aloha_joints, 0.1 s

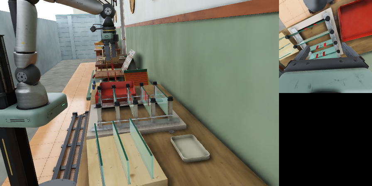R joints -5 6 14 104 -2 70 19, 445 128 1116, 0 0 -100, 0 100 0, 110. Torso joints 502. Base. Camera 733 -958 1253, -13 95 -30, 99 12 -4
[-0.081, 0.100, 0.243, 1.822, -0.028, 1.223, 0.332, 1.00, 0.502, 0.000, 0.000, 0.000]

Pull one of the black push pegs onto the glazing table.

[-0.081, 0.100, 0.243, 1.822, -0.026, 1.222, 0.332, 1.00, 0.502, 0.001, -0.004, 0.058]
